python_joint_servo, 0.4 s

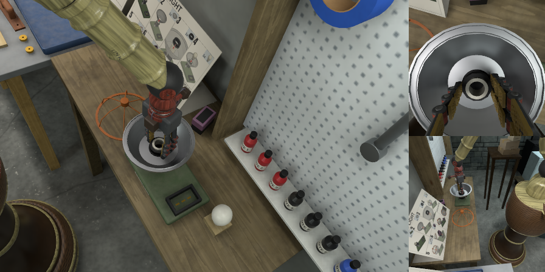R joints 1 29 31 85 0 35 141, 632 -13 1028, 0 0 -100, 61 -79 0, 51. Torso joints 418. Base. Camera 514 -492 1896, 25 47 -85, 96 -22 15
arm.servo_j([0.021, 0.503, 0.541, 1.478, -0.005, 0.615, 2.463])
arm.gripper.move(0.051)
torso.move(0.418)
base.move(0.000, 0.000, 0.000)

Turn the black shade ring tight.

arm.servo_j([0.021, 0.506, 0.540, 1.476, -0.006, 0.617, 2.482])
arm.gripper.move(0.067)
